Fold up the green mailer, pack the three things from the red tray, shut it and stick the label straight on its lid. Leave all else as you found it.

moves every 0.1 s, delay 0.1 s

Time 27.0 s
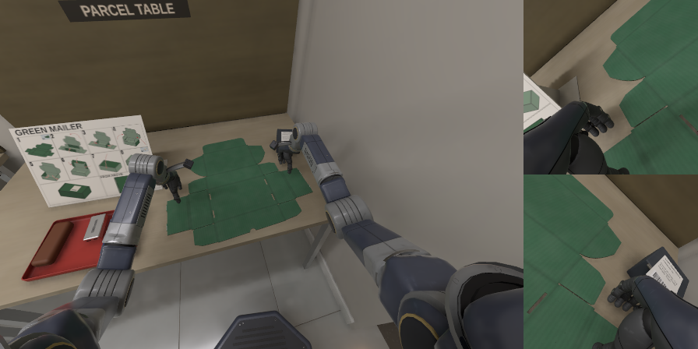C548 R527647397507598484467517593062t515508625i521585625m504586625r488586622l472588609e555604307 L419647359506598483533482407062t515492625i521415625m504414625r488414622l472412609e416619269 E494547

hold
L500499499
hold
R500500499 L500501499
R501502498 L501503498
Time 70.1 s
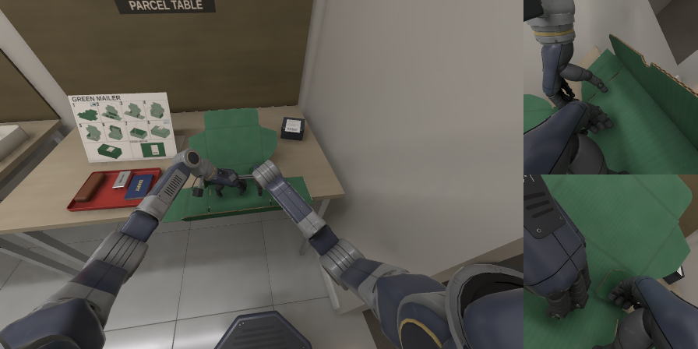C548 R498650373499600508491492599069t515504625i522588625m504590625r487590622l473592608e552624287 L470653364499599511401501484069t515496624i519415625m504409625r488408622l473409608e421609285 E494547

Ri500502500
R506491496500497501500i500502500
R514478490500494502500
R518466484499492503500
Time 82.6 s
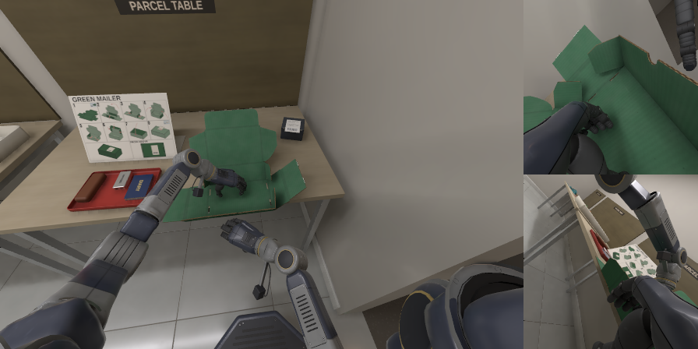C548 R478654317468584545417453530060t515509624i521585626m504584625r488585622l473586609e540628217 L470654364499599511401501484069t515496624i519415625m504409625r488408622l473409608e421609286 E494547

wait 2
L500503497
L499493496
L498477495t500507500i501490500m500494500r500494499l500493497
L497462494t500516497i500483497m500484498r500484497l500487494
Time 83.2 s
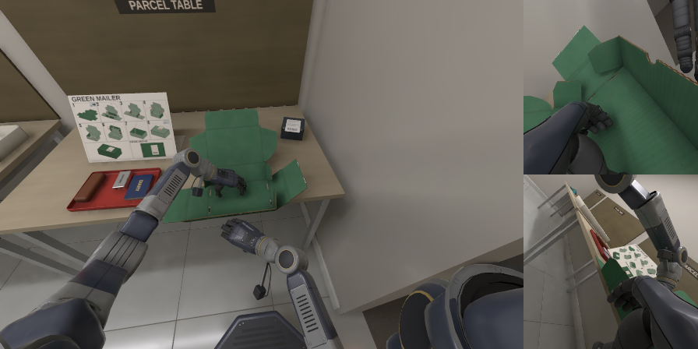C548 R478654317468584544417453530060t515509624i521585626m504584625r488585622l473586609e540628215 L469651363499600509401500484073t515497624i521409625m504408625r488408622l473408608e420608285 E494547

L496458493500497499500t501521494i500479494m500479495r500481496l500484491
L494461494498494497500t501516495i500485495m500484496r500484496
L492470497494488495500e490493500
L489477499492481493500t500503499m500497499
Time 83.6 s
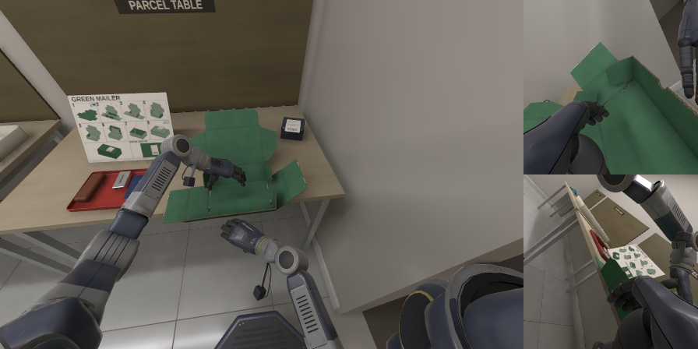C548 R478654317468584545417453530060t515509624i521585626m504584625r488585622l473586609e540628216 L467634361501600508403503477096t515519619i521387620m504387621r488386617l473394601e415606285 E494547

L487483500490476490500l499496497
L485488500488471488500
L484490500487469487500
L485491500487469487500
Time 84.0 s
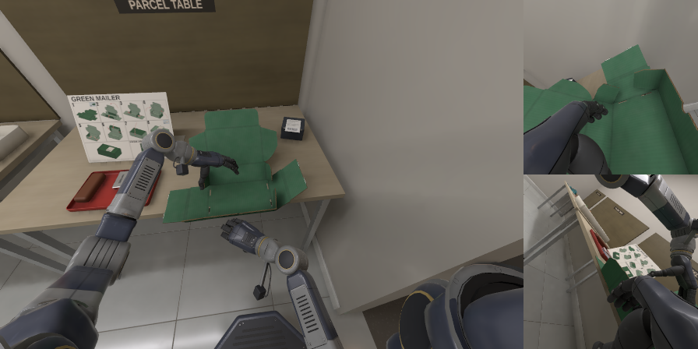C548 R478654317468584544417453530060t515509624i521585626m504584625r488585622l473586609e540628216 L461627360517598494420510440096t515520619i521386620m504385620r488385617l473393601e413609280 E494547

L485491500487469487500l499496497
L485491500487469487500
L485491499486469488500e497508487
L485491499486469488500e497507487
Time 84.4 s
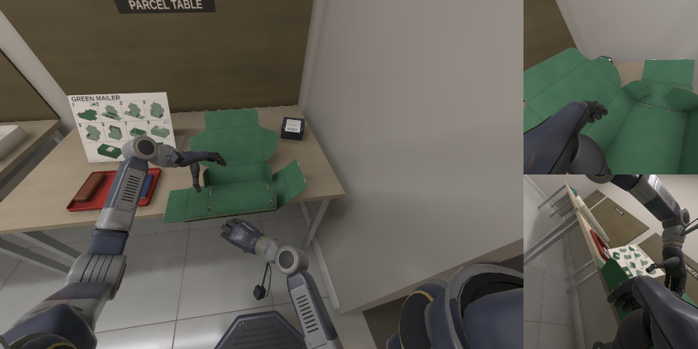C548 R478654317468584544417453530060t515509624i521585626m504584625r488585622l473586609e540628216 L455623360541591489459507409096t515520618i521386620m504385620r488385617l473393600e412614274 E494547

L485491498487469487500l499496497e500508488
L486491498487469487500e502508489
L487494499488472488500
L490498501490476490500l499496497
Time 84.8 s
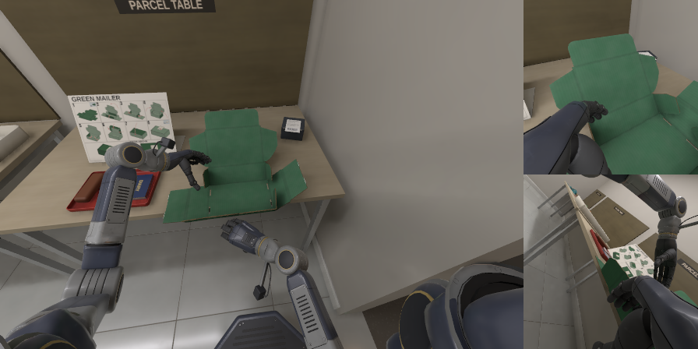C548 R478654317468584544417453530060t515509624i521585626m504584625r488585622l473586609e540628216 L449619360561579496506491401096t515520618i521386620m504385620r488385617l473391599e413617269 E494547

R501500500 L495505504492482493500
L500512507495489496500
L503517510498495498500
L505519510
